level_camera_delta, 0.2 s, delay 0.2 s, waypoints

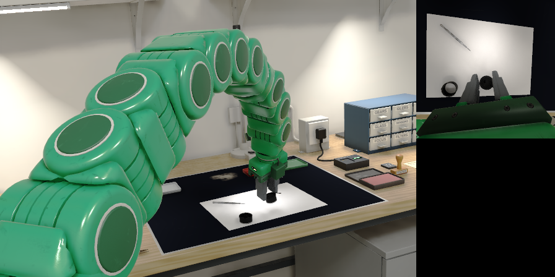R 122 454 1145, -2 92 39, 81 -21 55, 31. Camera 1291, -2 25 97, 100 8 0

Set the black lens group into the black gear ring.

R487502486500487493491
